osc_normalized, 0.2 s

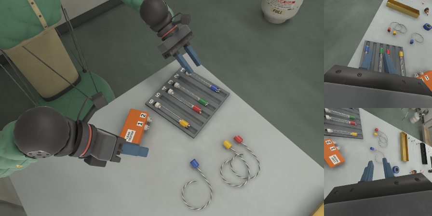R 892 -38 219, 41 59 -70, 80 15 59, 27. L 759 292 121, 79 6 -60, 8 -100 0, 31. Camera 1091 -119 746, -39 32 -86, 68 73 -4

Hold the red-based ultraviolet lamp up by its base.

[0.015, 0.041, -0.041, -0.077, -0.044, 0.058, 0.51, 0.147, -0.200, -0.119, -0.001, 0.037, 0.041, 0.51]
